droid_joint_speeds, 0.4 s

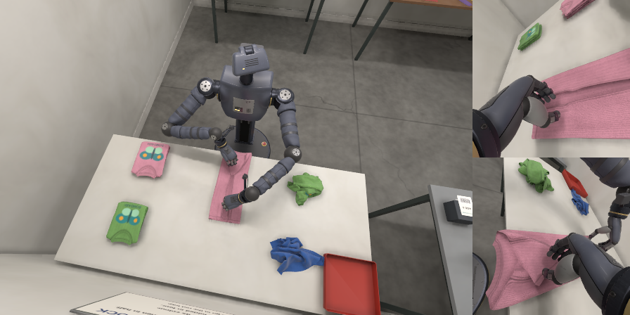R joints 62 38 -69 133 55 -75 35, 389 -23 74, -1 1 -100, 60 80 0, 27, tips 15 26 125, 21 68 125, 4 68 125, -12 69 121, -28 71 110. L joints 80 19 -79 59 100 -61 -37, 650 25 62, -2 -1 -100, -32 95 0, 27, tips 15 -26 124, 21 -68 126, 4 -68 125, -13 -68 122, -27 -71 109. Torso joints 587. Base. Camera 929 98 1298, -41 -7 -91, -18 98 1

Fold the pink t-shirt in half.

[0.10, -0.01, 0.13, -0.67, 0.27, 0.16, -0.42, 0.66, 0.000, -0.005, 0.000, 0.000, 0.006, 0.000, 0.000, 0.005, 0.000, 0.000, 0.005, 0.000, 0.000, 0.004, 0.000, 0.04, 0.02, -0.02, -0.09, -0.09, 0.05, 0.27, 0.66, 0.000, 0.005, 0.000, 0.000, -0.005, 0.000, 0.000, -0.006, 0.000, 0.000, -0.005, 0.000, 0.000, -0.005, 0.000, 0.000, 0.000, 0.000, 0.000]
